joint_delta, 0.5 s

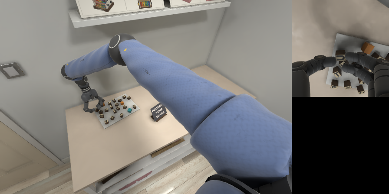R joints 91 -10 -130 52 -67 30 -145, 868 116 43, -15 -11 -98, 49 -87 2, 15, tips 0 -21 158, 15 19 160, -15 15 159. Torso joints 793. Camera 137 -28 812, 67 -23 -70, -32 -95 0

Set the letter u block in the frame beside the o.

R531540534560484487552485t500503498i500496498m500500500
